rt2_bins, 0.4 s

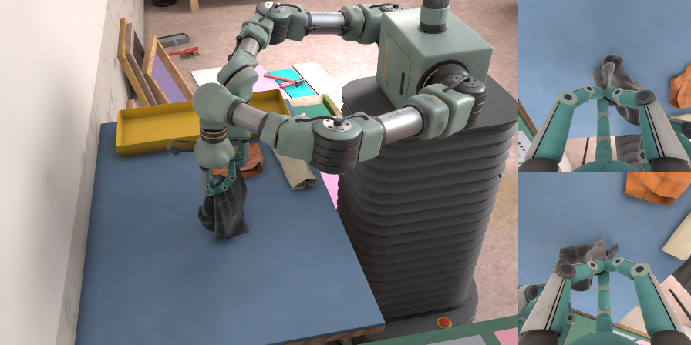R 548 94 162, 11 0 -99, -99 9 -11, 0, tips 0 -8 143, 6 2 142, -10 4 144. L 612 187 161, 10 0 -100, 42 -91 4, 1, tips 0 9 143, 7 -5 143, -5 -6 142. Base. Camera 619 1151 961, -10 -78 -62, -98 16 -5

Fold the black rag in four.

0 152 111 131 121 121 161 255 128 128 128 128 128 128 128 128 128 140 118 131 123 120 162 255 128 128 128 128 128 128 128 128 128 128 128 128
